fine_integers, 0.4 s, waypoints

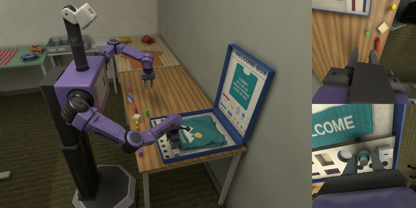R 534 -48 53, 0 0 -100, 24 -97 0, 41. L 372 321 261, 0 0 -100, -99 -16 0, 33. Base. Camera 428 -966 1056, 0 80 -59, 100 0 0
53358,-4787,5293,31179,3746,6,4060,37157,32130,26123,-23948,20301,36,3349,0,0,0

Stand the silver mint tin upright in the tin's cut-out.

52713,-4645,9710,31186,3743,19,4060,37150,32113,26132,-23946,20300,36,3349,5,0,-3
